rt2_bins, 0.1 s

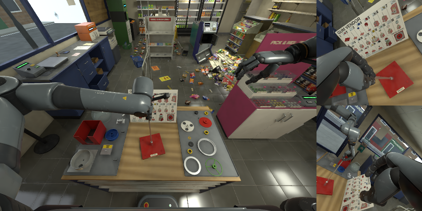R 518 -361 573, 8 40 -91, 17 90 41, 35, tips 17 21 124, 26 72 125, 6 72 124, -13 41 67. L 474 47 366, -30 -7 -95, -93 -22 31, 0, tips 18 -42 123, 24 -53 125, 6 -53 125, -13 -40 64. Base. Head 0 46. Camera 131 0 811, 70 0 -72, 0 -100 0

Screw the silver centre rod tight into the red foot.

0 128 128 128 128 128 128 162 128 128 128 128 128 128 128 128 128 128 128 128 128 129 128 128 128 86 255 128 128 128 128 128 128 128 128 128 128 128 128 128 128 128 128 128
